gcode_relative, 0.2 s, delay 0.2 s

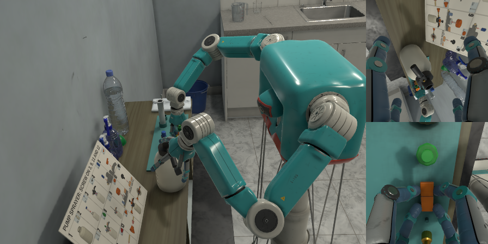R 460 -354 25, 1 1 -100, -65 76 0, 30, tips 0 -22 123, 21 0 123, 0 21 123, -20 0 123. L 478 176 289, 39 -44 -81, 82 57 8, 126, tips 0 72 123, 72 0 124, 0 -73 124, -73 0 123. Base. Camera 431 1061 981, 0 -85 -53, -100 5 -8

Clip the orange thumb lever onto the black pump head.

T1 G91 G1 X0.0 Y0.0 Z0.0 A0.0 B0.0 C0.0 S9.5
